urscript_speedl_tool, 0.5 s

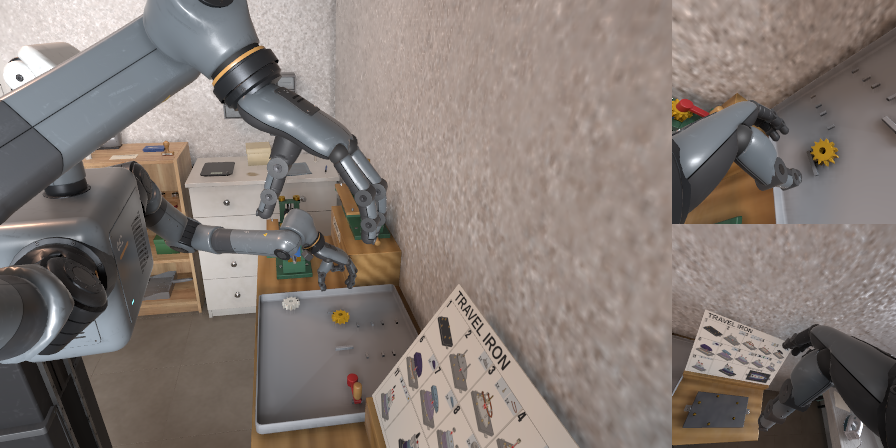R -18 185 405, 0 100 0, 98 0 -21, 96, tips 17 -13 122, 29 106 123, 6 107 125, -18 107 121. L 6 674 988, 0 100 0, -95 0 -31, 58, tips 16 -10 123, 27 -84 125, 6 -84 125, -13 -40 67. Base. Camera 775, 0 44 90, 100 -1 0

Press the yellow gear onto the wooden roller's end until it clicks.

speedl(in_tool([0.000, 0.000, 0.000, 0.00, 0.00, 0.00]), a=5) # right
rq_move(0) # right
set_thumb([0.000, 0.000, 0.000]) # right
set_index([0.000, 0.000, 0.000]) # right
set_middle([0.000, 0.000, 0.000]) # right
set_ring([0.000, 0.000, 0.000]) # right
speedl(in_tool([0.067, -0.003, 0.079, 0.01, 0.01, 0.17]), a=5) # left
rq_move(101) # left
set_thumb([0.000, 0.000, 0.000]) # left
set_index([0.000, 0.000, 0.000]) # left
set_middle([0.000, 0.000, 0.000]) # left
set_ring([0.000, 0.000, 0.000]) # left
set_base([0.000, 0.000, 0.000])
